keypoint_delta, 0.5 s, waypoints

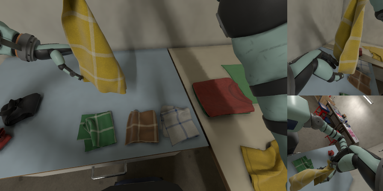R -114 38 235, 0 100 0, -85 1 -53, 0, tips 15 39 103, 18 44 105, 5 40 103. L -165 242 248, 63 64 -44, -57 0 -82, 22, tips 13 -22 105, 18 -56 105, 4 -56 105. Base. Head -5 38. Camera 567, 2 82 58, 100 -3 0

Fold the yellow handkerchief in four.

R500500500t503526484i497478488m499494496 L504500495502501505497501497t500499500i500500500m500500500 B500500500
